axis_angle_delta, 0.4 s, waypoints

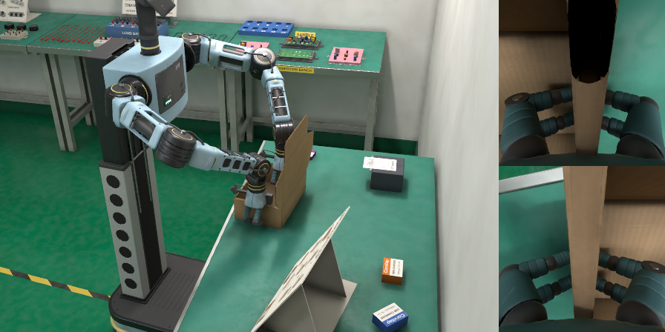R 467 -152 6, 0 -2 -100, 3 100 -2, 17, tips 19 -17 109, 19 17 108, -19 17 108, -19 -16 108. L 479 94 2, 0 2 -100, 6 100 2, 4, tips 19 11 107, 19 -9 105, -19 -9 106, -19 12 106. Base. Camera 1017 -1606 1193, -31 79 -53, 94 35 -2

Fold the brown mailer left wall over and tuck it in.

right position: 0.1 0.3 0.3; rotation: -0.12 0.40 -0.91 1.0; gripper: 1.9; thumb: 0.0 -0.1 0.0; index: 0.0 0.1 0.1; middle: 0.0 0.0 0.0; ring: 0.0 -0.1 0.0
left position: -0.1 0.1 -1.7; rotation: 0.20 0.97 -0.11 0.6; gripper: 0.0; thumb: 0.0 -0.4 -0.1; index: 0.0 0.5 -0.1; middle: 0.0 0.4 -0.1; ring: 0.0 -0.6 -0.2
base: 0.0 0.0 0.0
